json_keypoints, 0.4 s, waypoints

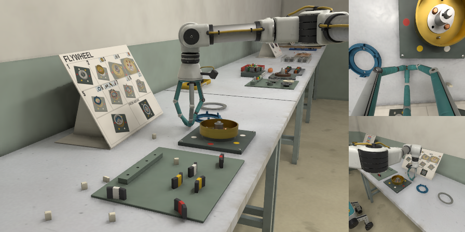R 638 -486 15, 1 0 -100, 50 87 0, 1, tips 0 -8 199, 6 4 199, -5 3 199. Base. Camera 207 598 356, 39 -88 -26, -91 -41 0
{"arm": {"points": [637.0, -485.6, 135.5, 632.7, -495.1, 15.5, 643.2, -476.9, 15.5], "thumb": [0.0, -7.5, 199.3], "index": [6.5, 4.2, 199.4], "middle": [-4.5, 3.2, 199.5]}, "base": [0.0, 0.0, 0.000]}

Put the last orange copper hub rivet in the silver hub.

{"arm": {"points": [639.1, -473.9, 150.1, 635.0, -482.9, 30.1, 644.9, -465.5, 30.1], "thumb": [0.0, -0.7, 197.1], "index": [-1.5, -1.8, 195.4], "middle": [4.3, -2.3, 195.6]}, "base": [-0.1, -0.1, 0.000]}
